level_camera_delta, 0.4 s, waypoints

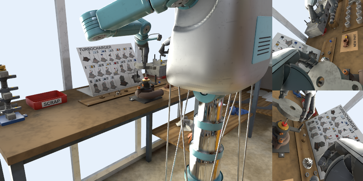R 192 203 1322, 0 100 0, -100 0 3, 15, tips 17 26 106, 17 68 108, 6 44 74. L 43 214 1153, 0 100 0, -5 0 -100, 87, tips 15 1 125, 24 -100 125, 6 -100 125. Base. Camera 406, 0 30 95, 100 0 0

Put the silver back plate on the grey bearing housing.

R500500499500500500499t500500500i500500500m500500499 L508513506500500500485t502459497i499521503m500520499 B500500500
